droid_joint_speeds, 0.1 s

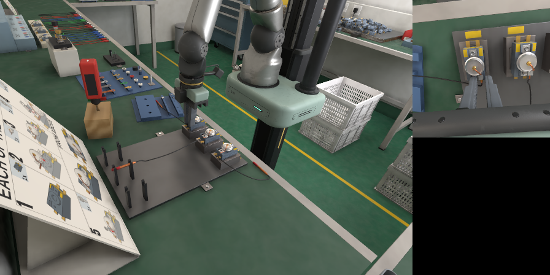R joints -4 23 9 131 -8 26 20, 403 80 70, -1 0 -100, 0 100 0, 13. Torso joints 464. Base. Camera 772 632 503, -50 -63 -60, -82 57 8

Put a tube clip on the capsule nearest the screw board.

[0.00, 0.00, 0.00, 0.00, 0.00, 0.00, 0.00, 0.88, 0.000, 0.000, 0.000, 0.00]
